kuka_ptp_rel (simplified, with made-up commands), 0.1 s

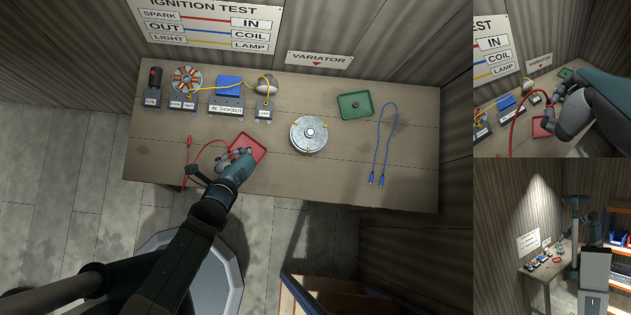R joints -49 0 133 0 53, 350 389 300, -15 56 -81, 99 16 -7, 2, tips 18 34 108, 19 56 107, 6 45 63. Torso joints 684. Base. Camera 330 216 1222, 4 17 -98, 97 -25 -1

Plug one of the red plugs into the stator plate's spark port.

PTP_REL {A1 2.11, A2 3.88, A3 0.86, A4 -6.09, A5 0.20}
GRIP(0.0)
